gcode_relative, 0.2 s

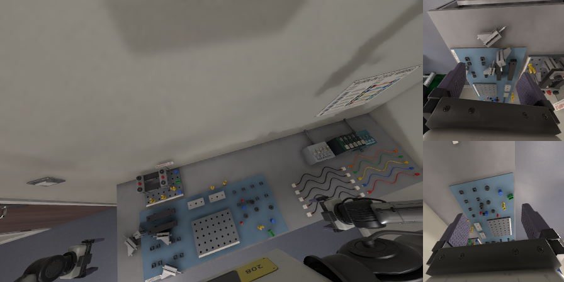R 59 -459 336, 0 7 -100, -100 3 0, 94. L 199 520 239, -6 -22 -97, 97 -24 0, 93. Base. Camera 218 -19 1009, 41 -13 -90, -30 -95 0

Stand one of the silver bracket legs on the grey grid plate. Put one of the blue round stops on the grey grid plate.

T1 G91 G1 X10.3 Y22.6 Z-13.2 A-0.4 B0.1 C0.0 S54.0
T2 G91 G1 X0.9 Y-2.0 Z-9.3 A-1.7 B0.5 C-4.6 S52.7
